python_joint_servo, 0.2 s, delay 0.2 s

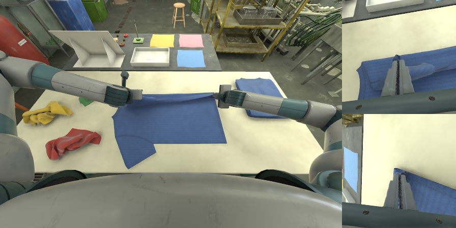R joints 58 57 -85 120 -161 65 -11, 644 -302 865, 70 -1 -71, -71 0 -70, 4. L joints 92 44 -119 136 25 -79 107, 588 201 948, 70 -1 -71, -2 -100 0, 4. Torso joints 748. Base. Head 0 58. Camera 124 -1 1458, 53 0 -85, 0 -100 0
right.servo_j([1.009, 1.000, -1.489, 2.091, -2.818, 1.132, -0.186])
right.gripper.move(0.004)
left.servo_j([1.603, 0.772, -2.075, 2.369, 0.429, -1.372, 1.863])
left.gripper.move(0.004)
torso.move(0.748)
base.move(0.000, 0.000, 0.000)
head.move(-0.002, 1.011)

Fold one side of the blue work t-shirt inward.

right.servo_j([1.005, 0.998, -1.489, 2.091, -2.825, 1.133, -0.183])
right.gripper.move(0.002)
left.servo_j([1.624, 0.764, -2.078, 2.331, 0.443, -1.339, 1.852])
left.gripper.move(0.003)
